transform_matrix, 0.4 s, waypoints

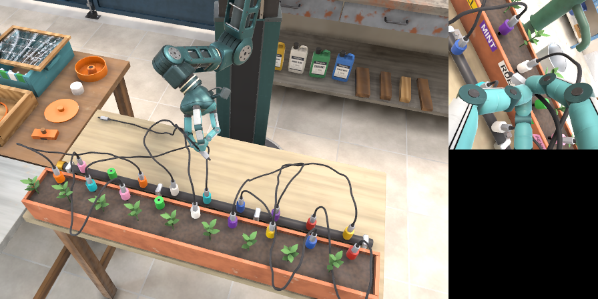R 481 -135 222, 86 13 -49, 31 -90 30, 0, tips 0 1 144, 10 6 151, -10 6 151. Base. Camera 1106 -78 982, -63 0 -78, 0 100 0
matrix: 0.409 0.306 0.860 0.481 0.410 -0.903 0.127 -0.135 0.816 0.300 -0.495 0.222; gripper: 0.000; thumb: 0.000 0.001 0.144; index: 0.010 0.006 0.151; middle: -0.010 0.006 0.151
base: 0.000 0.000 0.000

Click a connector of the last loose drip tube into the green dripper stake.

matrix: 0.338 0.462 0.820 0.549 0.820 -0.573 -0.015 -0.215 0.463 0.677 -0.572 0.218; gripper: 0.052; thumb: 0.000 0.025 0.123; index: -0.034 -0.019 0.097; middle: 0.033 -0.019 0.098
